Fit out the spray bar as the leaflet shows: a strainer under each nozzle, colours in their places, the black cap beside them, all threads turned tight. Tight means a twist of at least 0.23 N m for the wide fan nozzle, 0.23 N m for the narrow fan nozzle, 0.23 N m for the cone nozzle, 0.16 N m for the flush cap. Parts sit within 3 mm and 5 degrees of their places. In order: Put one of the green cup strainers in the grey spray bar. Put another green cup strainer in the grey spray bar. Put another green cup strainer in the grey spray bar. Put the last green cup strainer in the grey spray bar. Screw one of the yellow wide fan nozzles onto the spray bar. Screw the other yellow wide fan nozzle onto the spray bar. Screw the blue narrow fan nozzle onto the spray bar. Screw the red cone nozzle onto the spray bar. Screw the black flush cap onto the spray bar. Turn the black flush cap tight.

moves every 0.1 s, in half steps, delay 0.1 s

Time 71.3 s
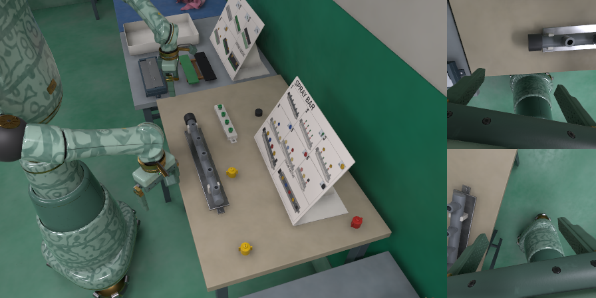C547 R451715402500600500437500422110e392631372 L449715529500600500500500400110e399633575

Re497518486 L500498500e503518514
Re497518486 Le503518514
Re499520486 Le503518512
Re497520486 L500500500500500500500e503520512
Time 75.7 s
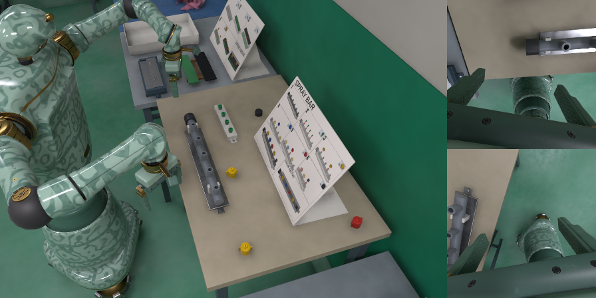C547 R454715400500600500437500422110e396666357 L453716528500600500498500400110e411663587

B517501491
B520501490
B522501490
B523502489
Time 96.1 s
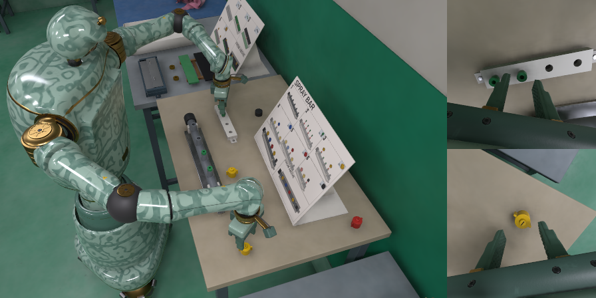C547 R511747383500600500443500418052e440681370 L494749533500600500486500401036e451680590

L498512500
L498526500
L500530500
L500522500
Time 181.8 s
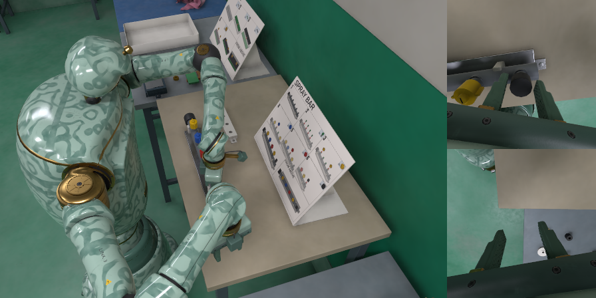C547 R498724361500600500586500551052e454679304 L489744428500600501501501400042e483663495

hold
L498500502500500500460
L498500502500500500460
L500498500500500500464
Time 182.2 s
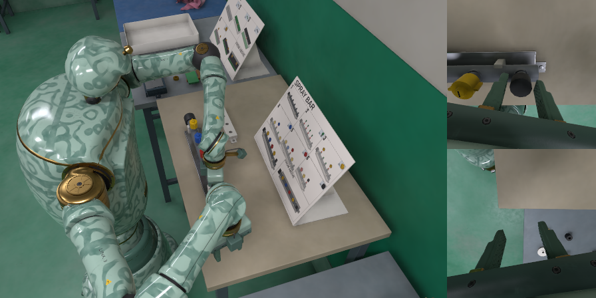C547 R498724361500600500586500551052e454679304 L489744428500600500505501400031e483663495

L500498500
hold
L500498500500516498500
L500498500500538500500
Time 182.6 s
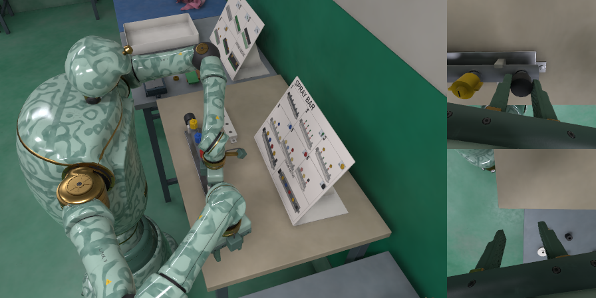C547 R498724361500600500586500551052e454679304 L489744428500600501501501400031e483663495

L500498500500564500500
L500498500498586500500
L500498500498600500500
L500498500500604500500
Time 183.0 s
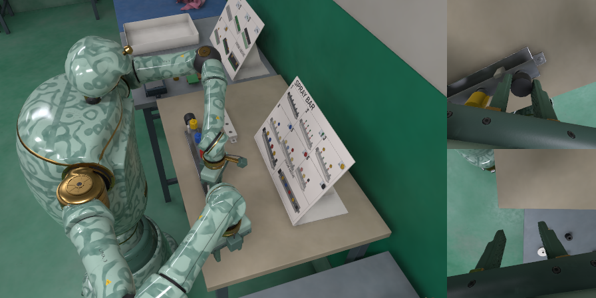C547 R498724361500600500586500551052e454680304 L489744428500600500446500416031e484669497

L500498500500606500500e503544512
L500498500500606500500
L500498500500604500500
L500498500500602500500
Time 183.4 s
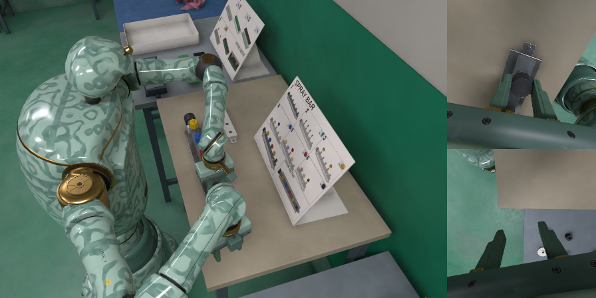C547 R498724361500600500586500551052e454680304 L489744428500600500402501478031e484677499

L500500500500604500500
L500500500500604502500
L500500500500604502500
L500500500500604500500e496538502
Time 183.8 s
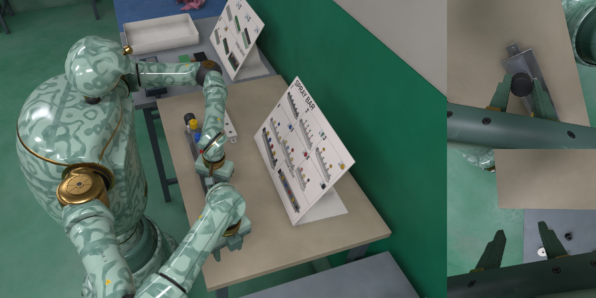C547 R498724361500600500586500551052e454680304 L489744428500600500415501552031e484684500

L500500500500604500500
L500500500500604502500
L500500500502604500500
L500500500502604500500e494536496
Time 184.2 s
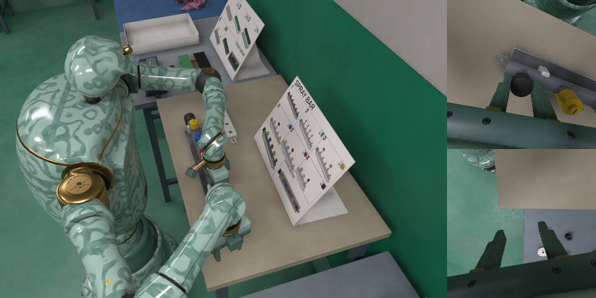C547 R498724361500600500586500551052e454679304 L489745428500600499475501597031e483692501

L500500500502604500500
L500500500500606500500
L500500500500606500500
L500500500502604500500e491534491
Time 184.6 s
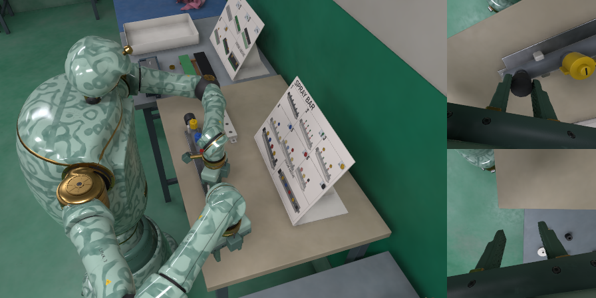C547 R498724361500600500586500551052e454680304 L489745428500600499550501587031e481699500

L500500500500604500500
L500500500500604500500
L500500500500592500500
L500500498500574500500e491526491
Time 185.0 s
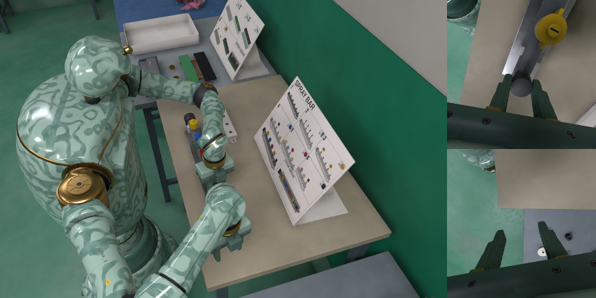C547 R498724361500600500586500551052e454679304 L489745428499600500595501531030e479706498

L500500498500548500500
hold
hold
L500500500500500500500
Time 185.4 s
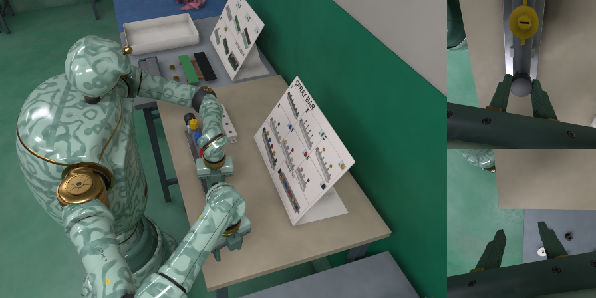C547 R498724361500600500586500551052e454679304 L489745428499600500600501509030e478708498

hold
hold
hold
hold
L500500500500498500511
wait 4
L498500500500500500500
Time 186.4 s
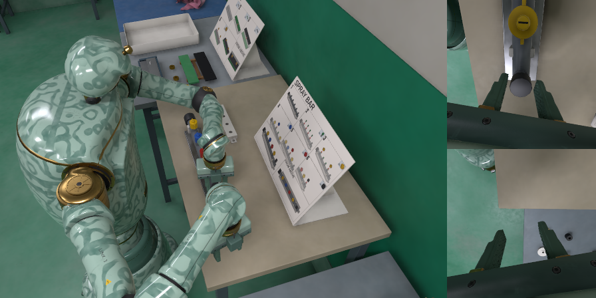C547 R498724361500600500586500551052e454679304 L489745428500600500600500510041e478708498

L498498500500490500500
L498498498500468500500
L498498498500440500500
L498500500500416500500
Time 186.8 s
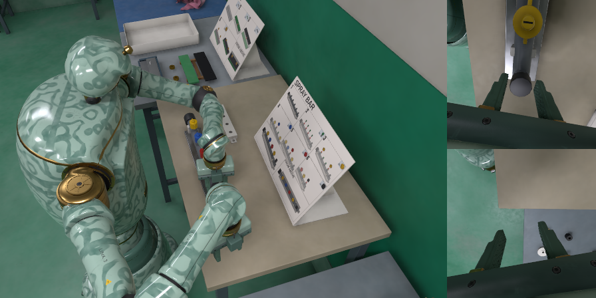C547 R498724361500600500586500551052e454679304 L489745428500600500597500525041e479705498

L498500500500402500500e509472507
L498498500500396500500
L500498500500396498500
L500498502500396498500
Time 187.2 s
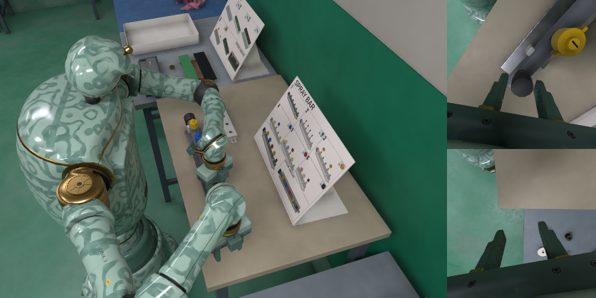C547 R498724361500600500586500551052e454680304 L489745428500600500556500583041e481698500

L500498502500396500500e506472504
L498498500500396500500
L498500500500396500500
L500498500498396500500
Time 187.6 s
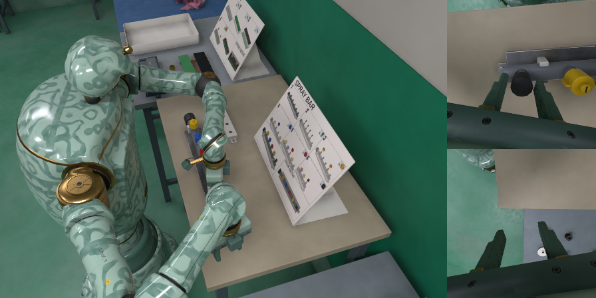C547 R498724361500600500586500551052e454679304 L489745428500600500482500598041e483691500

L500498500498396500500
L498498502500396500500
L498498500500396500500e504472496
L498498500500398500500
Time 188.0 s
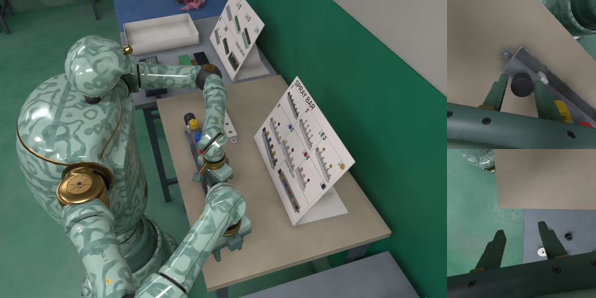C547 R498724361500600500586500551052e454680304 L489745428501600500418501558041e484684500

L498500500500396500500
L500498500500396500500
L500498500500396500500
L500498502500396500500
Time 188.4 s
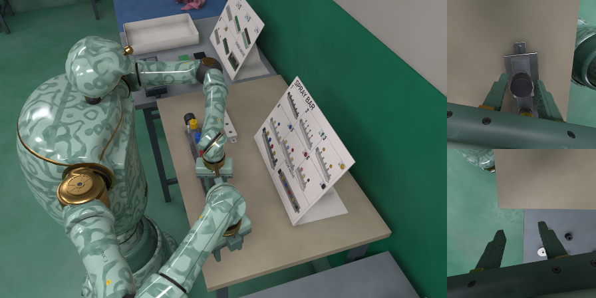C547 R498724361500600500586500551052e454680304 L489745428501600500401501485041e484677499

L500498500498396500500
L498498500498396500500
L498500500500396500500
L498500500500396500500e497470490
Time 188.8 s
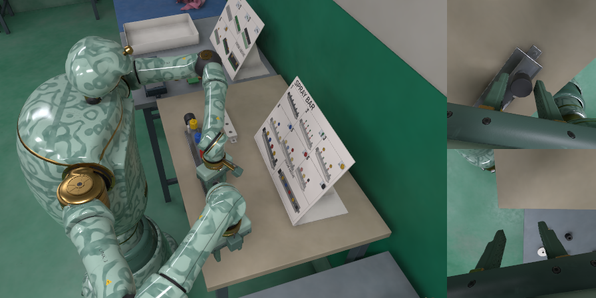C547 R498724361500600500586500551052e454680304 L489745428500600500440500420041e484669497

L500498500500404500500
L500498502500422500500
L498498500500448500500
L498498500500476500500
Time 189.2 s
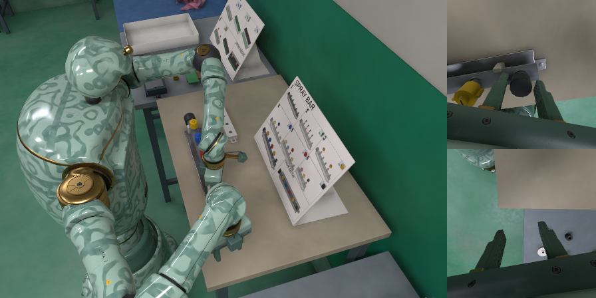C547 R498724361500600500586500551052e454680304 L489745428500600501499501400041e483663495

hold
hold
L500500502498500500460
L500500500498500500460
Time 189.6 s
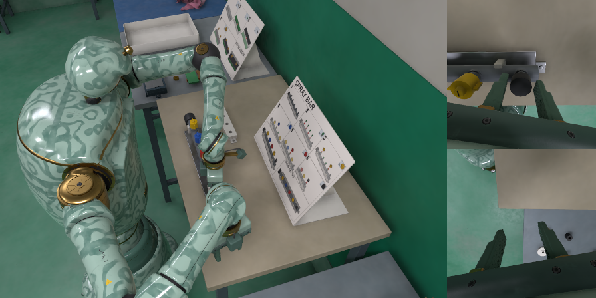C547 R498724361500600500586500551052e454680304 L489745428500600501505501400041e483663495

L498500500500500500461
hold
L498500500500512500500
L498500500500536500500
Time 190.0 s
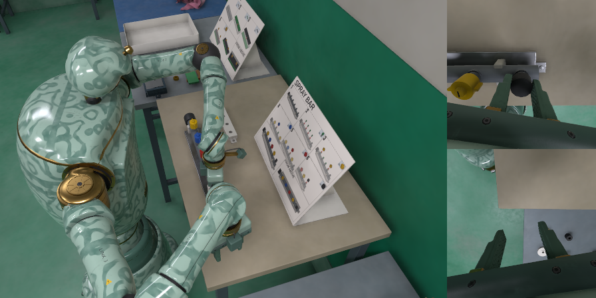C547 R498724361500600500586500551052e454680304 L489745428500600500505500400030e483664495

L498500500500564500500
L498500500500590500500
L498500500500606500500
L498500500500610500500
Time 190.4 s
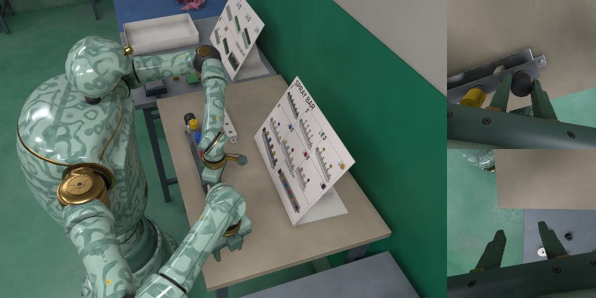C547 R498724361500600500586500551052e454680304 L489745428500600500453500412030e484669498

L500500500500610500500
L500500500500610500500e501544508
L500500500500612500500
L500500500500612500500
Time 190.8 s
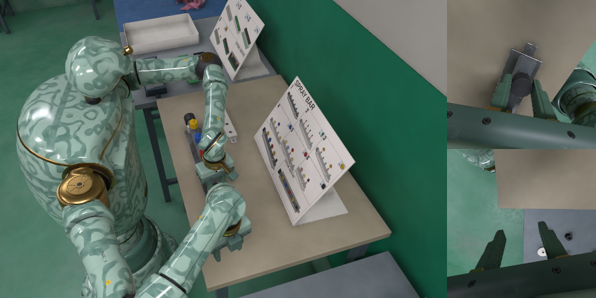C547 R498724361500600500586500551052e454680304 L489745428500600500404500474030e484678500

L500500500500612500500
L500500500500612500500
L500500500500610500500e496540502
L500500500500610500500
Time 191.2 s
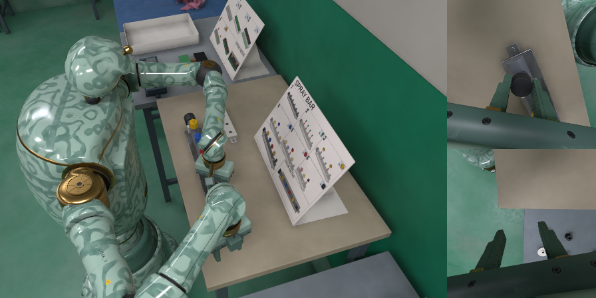C547 R498724361500600500586500551052e454679304 L489745428500600500415500553030e483686501

L500500500500612500500
L500500500500612500500
L500500500500612500500e494538498
L500500500500612500500
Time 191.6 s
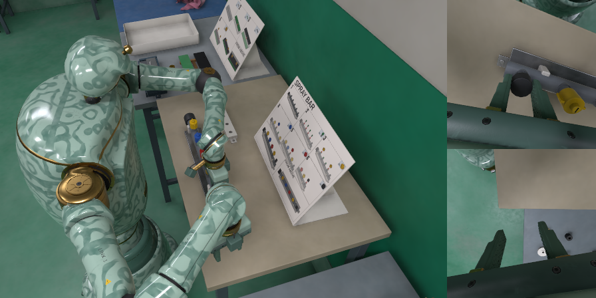C547 R498724361500600500586500551052e454679304 L489745428500600499481501598030e482693501

L500500500500612500500
L500500498500612500500e491536491
L500500498500612500500
L500500498500612500500
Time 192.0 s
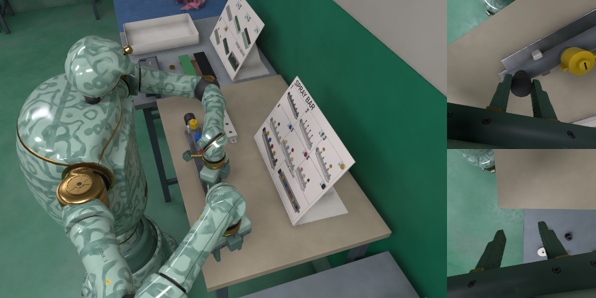C547 R498724361500600500586500551052e454679304 L489745428499600500560501580030e481701500

L500500498500602500500e489534491
L500500498500584500500
L500500498500562498500
L500500498500542498500
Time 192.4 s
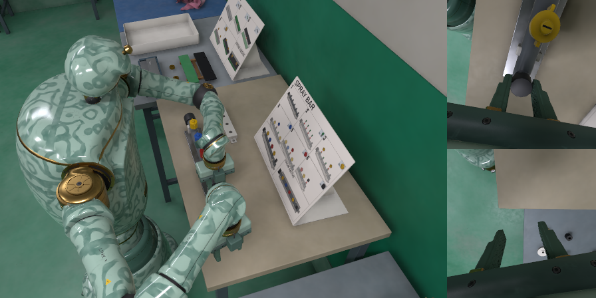C547 R498724361500600500586500551052e454679304 L489745428499600500597501525030e479706498

L500500498500524500500
L500500500500512500500
hold
hold
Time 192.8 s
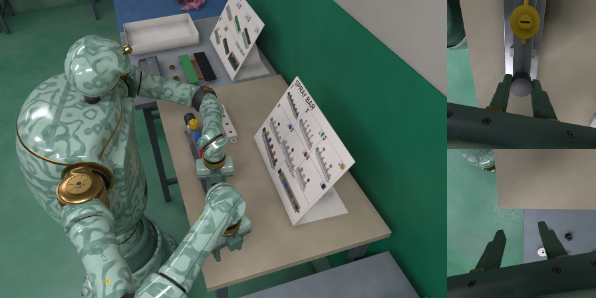C547 R498724361500600500586500551052e454679304 L489745428500600500600500510030e478707498

L500500500500500500532
hold
hold
hold
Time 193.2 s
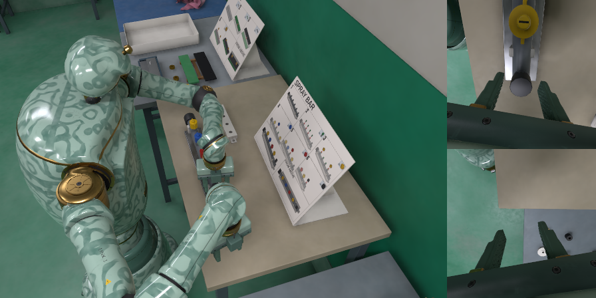C547 R498724361500600500586500551052e454679304 L489745428500600500600500510062e478707498

L498496500
L498482500
L498460500
L498432502e518446501
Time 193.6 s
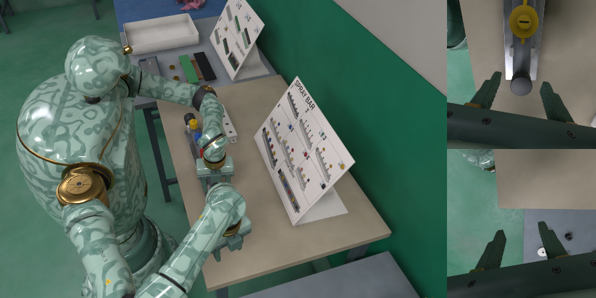C547 R498724361500600500586500551052e454679304 L489742428500600500600500510062e480703498

L495410508e522426506
L486402519e519414518
L482408531
L477434534
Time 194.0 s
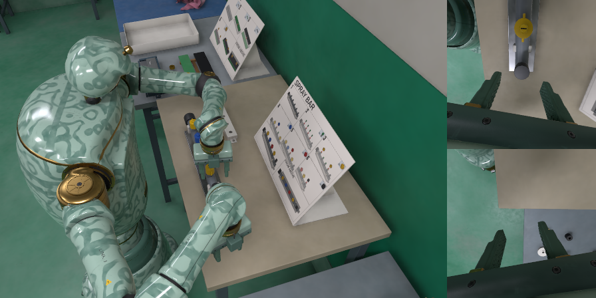C547 R498724361500600500586500551052e454679304 L487724431500600500600500510062e483687502

L475466534
L484488523
hold
L498500502
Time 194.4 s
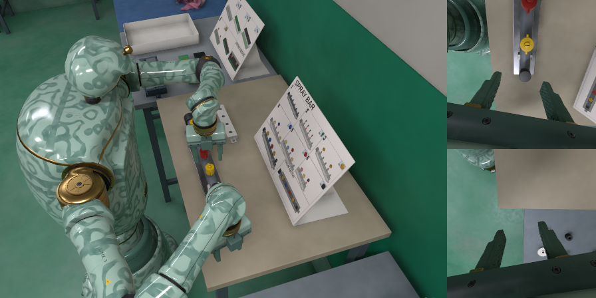C547 R498724361500600500586500551052e454680304 L483717436500600500600500510062e483682506

hold
hold
hold
hold
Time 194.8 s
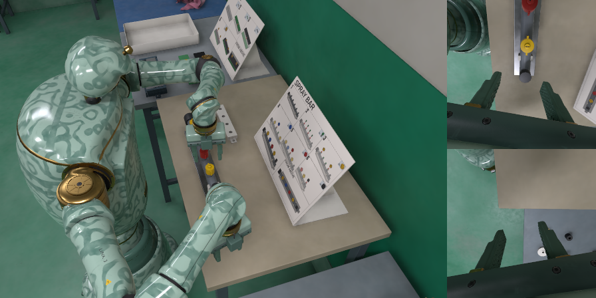C547 R498724361500600500586500551052e454680304 L483717437500600500600500510062e483682506

hold
hold
hold
hold
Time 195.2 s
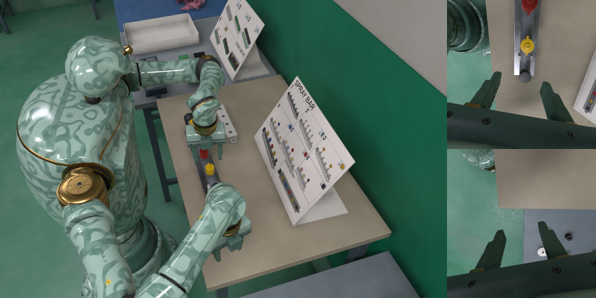C547 R498724361500600500586500551052e454680304 L483717436500600500600500510062e483682506

done
